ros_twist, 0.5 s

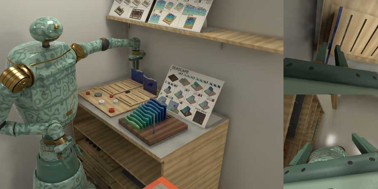R 249 -142 774, 49 -1 -87, -1 -100 0, 110. L 242 795 1013, 1 0 -100, -50 -87 0, 22. Base. Camera 1010 -1096 1707, -32 85 -41, 93 36 1

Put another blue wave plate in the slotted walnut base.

right_twist: {linear: {x: 0.000, y: 0.000, z: 0.000}, angular: {x: 0.00, y: 0.00, z: 0.00}}
right_gripper: {position: 0.110}
left_twist: {linear: {x: 0.002, y: 0.001, z: -0.048}, angular: {x: 0.00, y: 0.00, z: 0.00}}
left_gripper: {position: 0.022}
cmd_vel: {linear: {x: 0.000, y: 0.000}, angular: {z: 0.000}}
